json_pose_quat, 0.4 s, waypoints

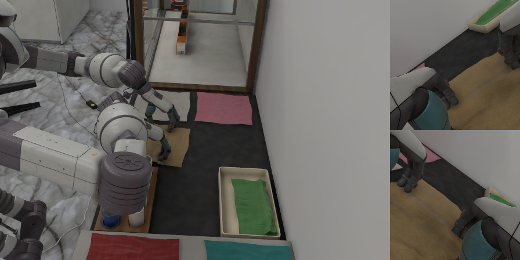R 606 -14 21, 1 0 -100, 99 -17 1, 52, tips 22 22 153, 30 94 155, 6 94 154. L 669 160 21, 0 0 -100, -95 31 0, 51, tips 21 -22 153, 30 -94 155, 6 -94 154. Base. Camera 483 -1104 927, 21 79 -58, 97 -22 5
{"right": {"position": [0.606, -0.014, 0.021], "rotation": [0.003, 0.764, 0.645, 0.001], "gripper": 0.052, "thumb": [0.022, 0.022, 0.153], "index": [0.030, 0.094, 0.155], "middle": [0.006, 0.094, 0.154]}, "left": {"position": [0.669, 0.160, 0.021], "rotation": [0.000, -0.589, 0.808, -0.001], "gripper": 0.051, "thumb": [0.021, -0.022, 0.153], "index": [0.030, -0.094, 0.155], "middle": [0.006, -0.094, 0.154]}, "base": [0.000, 0.000, 0.000]}

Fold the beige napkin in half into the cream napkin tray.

{"right": {"position": [0.605, -0.013, 0.018], "gripper": 0.047, "thumb": [0.021, 0.025, 0.153], "index": [0.030, 0.090, 0.155], "middle": [0.006, 0.091, 0.154]}, "left": {"position": [0.669, 0.159, 0.018], "gripper": 0.046, "thumb": [0.021, -0.026, 0.153], "index": [0.030, -0.089, 0.155], "middle": [0.006, -0.091, 0.154]}}
